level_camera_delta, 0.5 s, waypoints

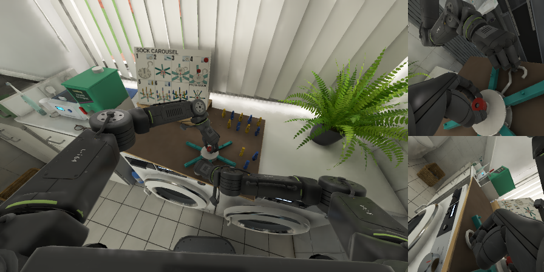R -17 557 269, -8 93 35, -83 -26 50, 0, tips 18 37 68, 14 41 105, 5 37 62, -9 34 56, -19 33 50. L 25 523 368, 0 100 -1, -73 1 69, 19, tips 13 -23 104, 20 -54 105, 5 -56 105, -9 -35 47, -18 -35 43. Base. Head 2 49. Camera 581, 0 76 65, 100 0 0

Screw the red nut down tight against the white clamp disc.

R500500500t500500499i500500500m500500500r500500500l500500500 L499500500500500501508t500505500i500495500m500495500r500500500l500500500 B500500500
